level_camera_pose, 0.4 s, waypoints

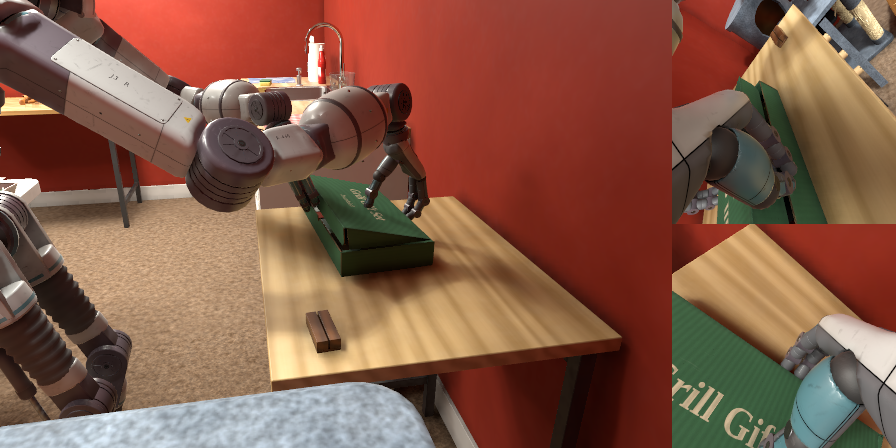R 126 424 1130, -36 92 -12, 88 38 28, 87, tips 21 4 153, 30 111 154, 6 111 154. L -73 425 1165, 34 93 11, -30 -1 95, 0, tips 21 -50 152, 30 -65 155, 6 -62 154. Base. Camera 502, 0 38 92, 100 1 0
R532606533464592488588538528087t500500500i500500500m500500500 L482606541534593511470499595000t500500500i500500500m500500500 B500500500

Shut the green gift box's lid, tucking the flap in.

R530609532474596492591528530085t501500499i500498500 L479606540535593512470499595000t501497500i500502499m499499500
